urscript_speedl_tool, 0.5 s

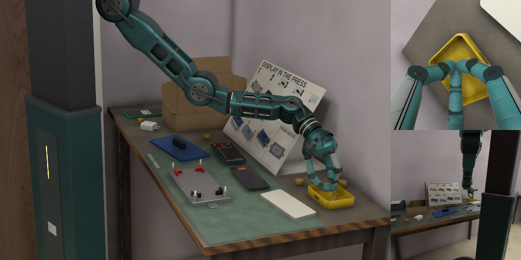R 386 682 1461, 29 90 -33, -52 44 73, 1, tips 0 -8 152, 8 5 153, -8 5 152. Base. Camera 731, 1 34 94, 100 -2 0

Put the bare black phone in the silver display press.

speedl(in_tool([0.000, -0.002, -0.002, 0.00, 0.00, 0.00]), a=5)
rq_move(225)
set_thumb([0.000, -0.017, 0.001])
set_index([0.014, 0.006, 0.000])
set_middle([-0.014, 0.006, 0.000])
set_base([0.000, 0.000, 0.000])
